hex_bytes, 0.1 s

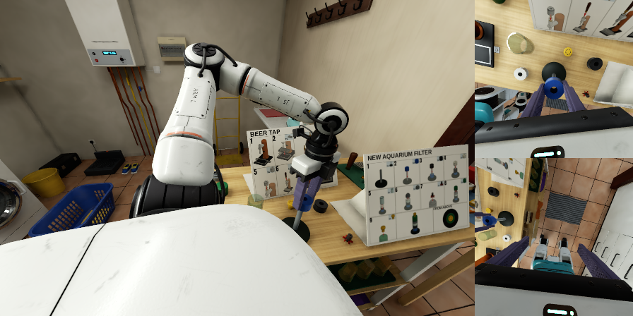R 283 149 20, 0 100 0, 23 0 -97, 128. L 202 371 338, 0 100 0, 87 0 49, 45. Base. Head 77 32. Camera 523, 0 53 84, 100 0 0

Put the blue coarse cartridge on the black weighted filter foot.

80080080080080080000080B806827800800800AF5800800800800800
